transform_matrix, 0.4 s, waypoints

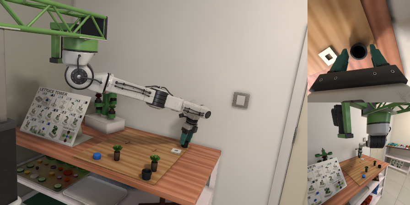R 893 -337 48, 4 17 -98, 97 -26 -1, 61. Base. Camera -458 -707 570, 89 40 -21, 43 -90 10
matrix: 0.253 0.967 0.038 0.893 0.951 -0.256 0.173 -0.337 0.177 -0.007 -0.984 0.048; gripper: 0.061
base: 0.000 0.000 0.000

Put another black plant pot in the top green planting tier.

matrix: 0.253 0.967 0.039 0.893 0.951 -0.256 0.172 -0.337 0.176 -0.007 -0.984 0.048; gripper: 0.042
